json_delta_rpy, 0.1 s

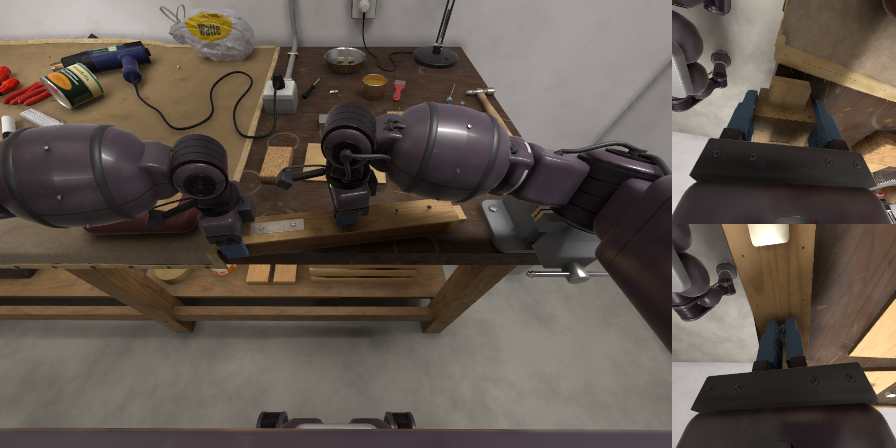R 548 -17 60, 0 0 -100, 98 21 0, 9. L 520 189 29, 0 -1 -100, 99 13 0, 60. Camera 233 0 454, 60 0 -80, 0 -100 0

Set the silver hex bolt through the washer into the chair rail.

{"right": {"grip": 0.00}, "left": {"grip": 0.53}}
